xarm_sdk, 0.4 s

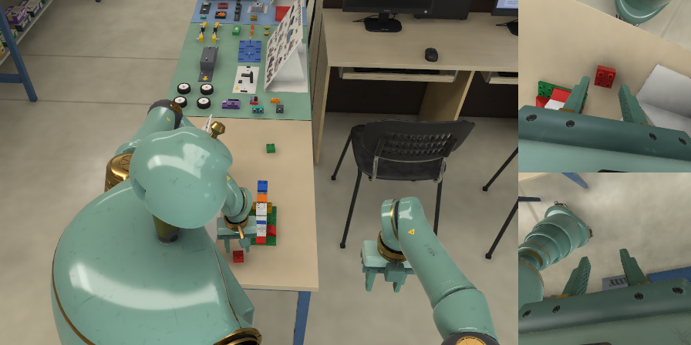R 424 -144 347, 0 -1 -100, 84 -54 1, 47. L 303 287 53, 0 0 -100, -90 44 0, 47. Base. Camera -77 -487 1213, 36 62 -70, 87 -50 0
right.set_servo_cartesian([424.1, -143.8, 346.7, 179.6, 0.7, 57.6])
right.set_gripper_position(362)
left.set_servo_cartesian([302.6, 286.9, 52.6, -179.9, 0.3, -116.3])
left.set_gripper_position(359)
base.move(0.0, 0.0, 0.0)

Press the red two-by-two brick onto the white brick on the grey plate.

right.set_servo_cartesian([423.8, -143.7, 346.7, 179.6, 0.7, 57.5])
left.set_servo_cartesian([302.6, 287.6, 47.6, -179.5, 0.3, -116.2])
